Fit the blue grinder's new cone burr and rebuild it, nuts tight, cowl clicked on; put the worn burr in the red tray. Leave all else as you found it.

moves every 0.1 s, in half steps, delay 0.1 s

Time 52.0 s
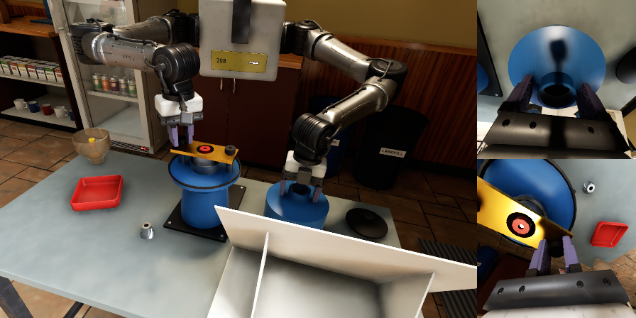C533 R471584397500600500415500447031e407541447 L548617392500600500597500474076e607553445

R500500500500498500500
hold
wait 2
R500500500500528500500e500494500
R500500500500558500500
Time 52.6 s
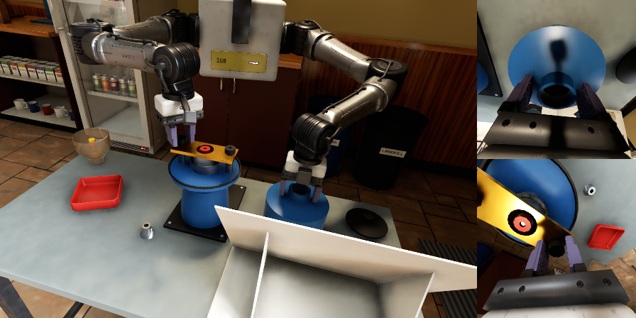C533 R471584397500600500415500448032e407541447 L548617392500600500597500474076e607553445

R500500500500584500500
R500502500500602500500e500498500 Le502500501
R500500500500610500500
R500500500500612500500
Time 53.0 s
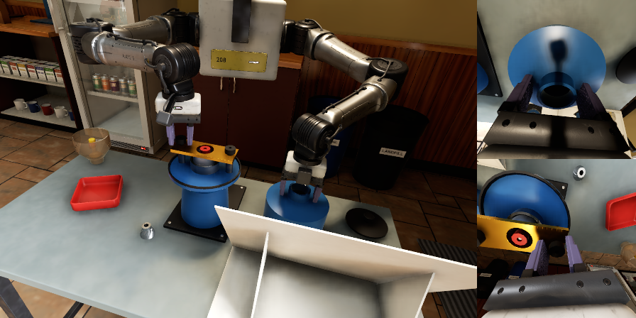C533 R471584397500600500401500511032e407540447 L548617392500600500597500474076e607553445

R500500500500612500500e500500500
R500500500500612500500 Le500506500
R500500500500612500500e500498500
R500500500500612500500
